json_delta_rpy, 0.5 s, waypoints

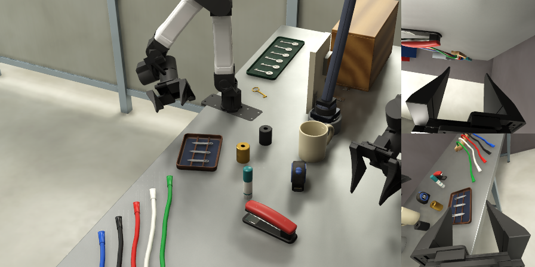R 300 -356 114, 65 63 -41, 57 -77 -28, 75. L 352 295 120, 89 -8 -44, 12 99 7, 75. Camera 1545 735 1162, -65 -51 -57, -60 80 -4

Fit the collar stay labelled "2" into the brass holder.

{"right": {"position": {"x": 4.4, "y": 22.1, "z": -4.3}, "rotation": {"roll": -26.9, "pitch": -5.3, "yaw": 37.0}, "grip": 0.77}}
